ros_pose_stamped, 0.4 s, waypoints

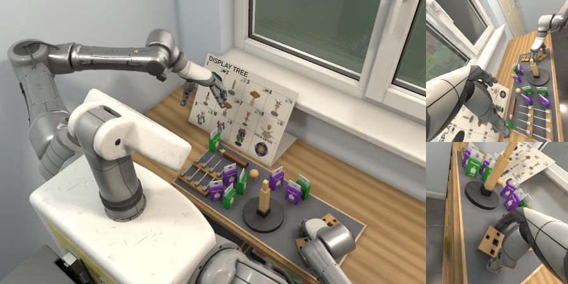R 519 -156 30, 0 0 -100, 66 75 0, 82, tips 11 2 134, 26 100 135, 7 100 135, -11 44 71. L 569 295 354, 0 0 -100, -64 77 0, 104, tips 9 10 133, 25 -112 135, 6 -113 135, -11 -113 131. Base. Camera -141 -380 1192, 51 47 -72, 63 -77 -5
right_pose: {position: {x: 0.5193, y: -0.1557, z: 0.0302}, orientation: {x: -0.354, y: -0.935, z: 0.001, w: 0.001}}
right_gripper: {position: 0.0816}
right_thumb: {thumb_x: 0.0106, thumb_y: 0.0019, thumb_z: 0.1340}
right_index: {index_x: 0.0258, index_y: 0.0997, index_z: 0.1354}
right_middle: {middle_x: 0.0067, middle_y: 0.0998, middle_z: 0.1354}
right_ring: {ring_x: -0.0106, ring_y: 0.0436, ring_z: 0.0709}
left_pose: {position: {x: 0.5686, y: 0.2953, z: 0.3538}, orientation: {x: 0.340, y: -0.940, z: 0.001, w: 0.001}}
left_gripper: {position: 0.1037}
left_thumb: {thumb_x: 0.0088, thumb_y: 0.0100, thumb_z: 0.1331}
left_index: {index_x: 0.0249, index_y: -0.1124, index_z: 0.1349}
left_middle: {middle_x: 0.0065, middle_y: -0.1126, middle_z: 0.1353}
left_ring: {ring_x: -0.0114, ring_y: -0.1133, ring_z: 0.1313}
base: {forward: 0.0000, left: 0.0000, turn_left: 0.000}

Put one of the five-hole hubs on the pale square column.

right_pose: {position: {x: 0.5196, y: -0.1561, z: 0.0273}, orientation: {x: -0.356, y: -0.934, z: -0.002, w: 0.003}}
right_gripper: {position: 0.0729}
right_thumb: {thumb_x: 0.0116, thumb_y: 0.0059, thumb_z: 0.1340}
right_index: {index_x: 0.0258, index_y: 0.0952, index_z: 0.1354}
right_middle: {middle_x: 0.0067, middle_y: 0.0946, middle_z: 0.1354}
right_ring: {ring_x: -0.0106, ring_y: 0.0435, ring_z: 0.0703}
left_pose: {position: {x: 0.5685, y: 0.2953, z: 0.3538}, orientation: {x: 0.344, y: -0.939, z: 0.001, w: 0.001}}
base: {forward: -0.0002, left: 0.0005, turn_left: 0.000}
